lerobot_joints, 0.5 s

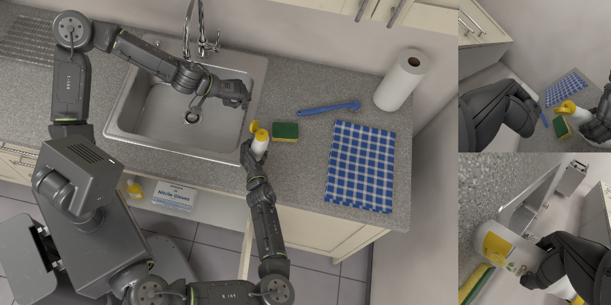R joints 68 32 -93 94 25 1 -36, 577 59 1016, 86 44 -26, -46 89 -1, 43, tips 13 11 105, 18 67 105, 3 66 105, -10 66 102, -23 66 92. L joints -37 134 42 118 66 -23 62, 547 125 1211, 32 -18 -93, -80 47 -37, 0, tips 18 -38 68, 14 -40 104, 5 -37 62, -9 -34 55, -19 -33 50. Torso joints 793. Camera 167 -354 2165, 25 35 -90, 85 -53 3
{"right_j1.pos": 68.3, "right_j2.pos": 31.9, "right_j3.pos": -92.9, "right_j4.pos": 94.0, "right_j5.pos": 24.9, "right_j6.pos": 0.9, "right_j7.pos": -36.0, "right_grip.pos": 53, "right_thumb_x.pos": 12.8, "right_thumb_y.pos": 10.8, "right_thumb_z.pos": 104.5, "right_index_x.pos": 17.5, "right_index_y.pos": 66.6, "right_index_z.pos": 105.4, "right_middle_x.pos": 3.5, "right_middle_y.pos": 66.1, "right_middle_z.pos": 105.5, "right_ring_x.pos": -10.4, "right_ring_y.pos": 65.7, "right_ring_z.pos": 102.3, "right_little_x.pos": -23.1, "right_little_y.pos": 66.2, "right_little_z.pos": 91.9, "left_j1.pos": -36.9, "left_j2.pos": 133.7, "left_j3.pos": 41.7, "left_j4.pos": 118.3, "left_j5.pos": 65.8, "left_j6.pos": -23.4, "left_j7.pos": 62.0, "left_grip.pos": 0, "left_thumb_x.pos": 18.0, "left_thumb_y.pos": -37.5, "left_thumb_z.pos": 67.7, "left_index_x.pos": 14.4, "left_index_y.pos": -40.2, "left_index_z.pos": 104.5, "left_middle_x.pos": 5.2, "left_middle_y.pos": -36.6, "left_middle_z.pos": 62.2, "left_ring_x.pos": -8.7, "left_ring_y.pos": -33.9, "left_ring_z.pos": 55.3, "left_little_x.pos": -18.7, "left_little_y.pos": -32.9, "left_little_z.pos": 50.4, "t1.pos": 792.9}

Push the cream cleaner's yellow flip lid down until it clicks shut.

{"right_j1.pos": 68.3, "right_j2.pos": 32.0, "right_j3.pos": -92.9, "right_j4.pos": 94.0, "right_j5.pos": 24.9, "right_j6.pos": 0.9, "right_j7.pos": -36.0, "right_grip.pos": 31, "right_thumb_x.pos": 13.9, "right_thumb_y.pos": 36.4, "right_thumb_z.pos": 99.4, "right_index_x.pos": 17.6, "right_index_y.pos": 52.7, "right_index_z.pos": 103.3, "right_middle_x.pos": 3.4, "right_middle_y.pos": 59.1, "right_middle_z.pos": 104.2, "right_ring_x.pos": -10.5, "right_ring_y.pos": 62.2, "right_ring_z.pos": 101.5, "right_little_x.pos": -23.1, "right_little_y.pos": 63.7, "right_little_z.pos": 91.9, "left_j1.pos": -41.5, "left_j2.pos": 134.7, "left_j3.pos": 45.1, "left_j4.pos": 118.2, "left_j5.pos": 58.8, "left_j6.pos": -25.1, "left_j7.pos": 68.1, "left_grip.pos": 0, "left_thumb_x.pos": 18.2, "left_thumb_y.pos": -37.8, "left_thumb_z.pos": 68.1, "left_index_x.pos": 14.1, "left_index_y.pos": -40.9, "left_index_z.pos": 104.9, "left_middle_x.pos": 5.4, "left_middle_y.pos": -36.5, "left_middle_z.pos": 62.7, "left_ring_x.pos": -8.7, "left_ring_y.pos": -33.9, "left_ring_z.pos": 55.2, "left_little_x.pos": -18.6, "left_little_y.pos": -32.5, "left_little_z.pos": 50.6, "t1.pos": 792.9}
